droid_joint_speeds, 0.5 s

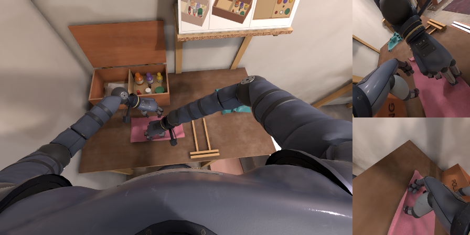R joints 57 10 -121 78 63 -14 -6, 349 80 17, 0 2 -100, 0 100 2, 42, tips 15 18 124, 24 75 126, 6 76 125, -10 41 66, -21 39 60. L joints 26 28 -49 81 72 -61 -64, 450 86 74, 0 -2 -100, -2 100 -2, 45, tips 15 -17 124, 23 -77 125, 7 -77 125, -10 -40 66, -22 -39 60. Torso joints 895. Base. Head -6 66. Camera 110 -6 783, 41 -4 -91, -10 -100 0

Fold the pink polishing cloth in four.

[0.00, 0.00, -0.01, -0.01, 0.01, 0.01, -0.01, 0.65, 0.000, 0.010, 0.000, 0.000, -0.008, 0.000, 0.000, -0.010, 0.000, 0.000, 0.000, 0.000, 0.000, 0.000, 0.000, 0.00, -0.01, 0.00, -0.01, 0.00, 0.00, -0.01, 0.52, 0.000, 0.000, 0.000, 0.000, 0.000, 0.000, 0.000, 0.000, 0.000, 0.000, 0.000, 0.000, 0.000, 0.000, 0.000, 0.000, 0.000, 0.000, 0.000, 0.00, 0.00]
